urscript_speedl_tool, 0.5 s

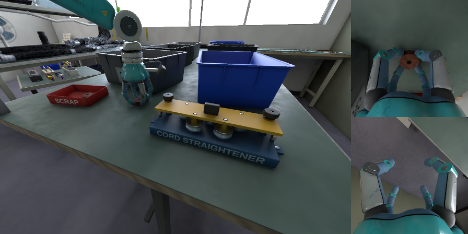R 400 18 34, -1 100 0, 52 0 86, 80, tips 0 -47 123, 47 0 123, 0 46 123, -46 0 123. L -128 197 421, 0 100 1, 58 0 -81, 34, tips 0 24 123, 24 0 123, 0 -24 122, -23 0 123. Base. Head 22 32. Camera 211, 0 54 84, 100 0 0

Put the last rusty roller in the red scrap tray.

speedl(in_tool([0.000, 0.000, 0.000, 0.00, 0.00, 0.00]), a=5) # right
rq_move(92) # right
set_thumb([0.000, 0.000, 0.000]) # right
set_index([0.000, 0.000, 0.000]) # right
set_middle([0.000, 0.000, 0.000]) # right
set_ring([0.000, 0.000, 0.000]) # right
speedl(in_tool([-0.031, -0.033, -0.073, 0.00, 0.00, 0.00]), a=5) # left
rq_move(219) # left
set_thumb([0.000, -0.019, -0.013]) # left
set_index([-0.025, 0.000, -0.020]) # left
set_middle([0.000, 0.026, -0.019]) # left
set_ring([0.024, 0.000, -0.018]) # left
set_base([0.000, 0.000, 0.000])
set_head([0.00, 0.00])
